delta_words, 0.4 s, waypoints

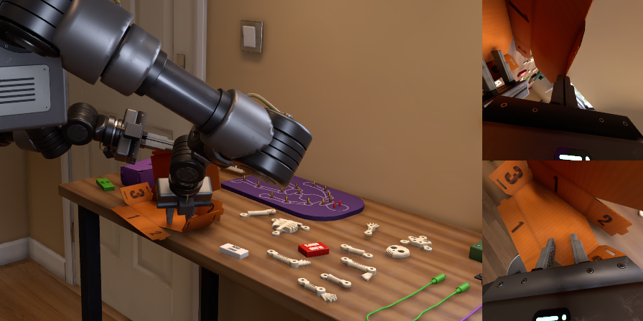R -118 511 1352, -14 80 59, 97 0 24, 30. L -140 375 1436, 96 25 12, 14 -81 57, 1. Base. Camera 1328, 1 27 96, 100 -3 0

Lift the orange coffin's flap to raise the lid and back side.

R down 11 near 1 tipnear 1 L left 33 down 15 near 42 tipaway 12 cw 2 tipright 9 close 1 B500500500
